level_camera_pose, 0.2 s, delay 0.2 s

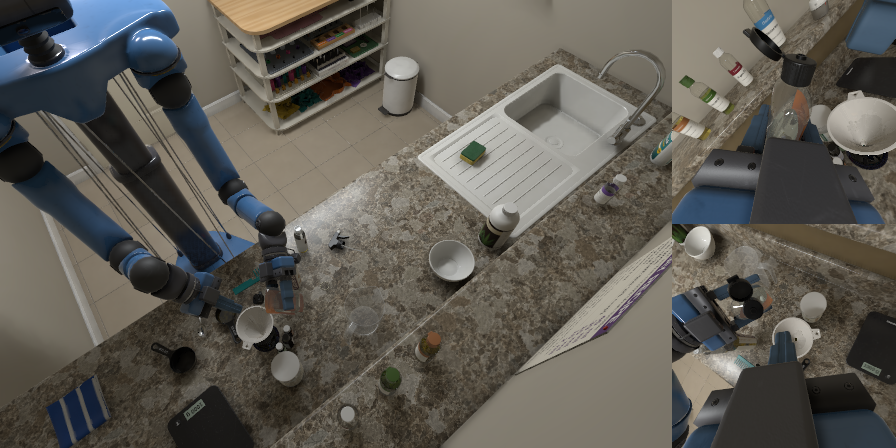R -288 887 299, 60 80 -7, -24 10 -97, 0. L -180 931 316, 16 29 -94, -74 66 8, 42. Base. Camera 1215, -4 86 52, 100 4 0
R428722325560580493476510403000 L455733329516529406426566508042 B500500500

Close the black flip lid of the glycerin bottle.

R447705324563577505491513401000 L461738326504530405422561515039
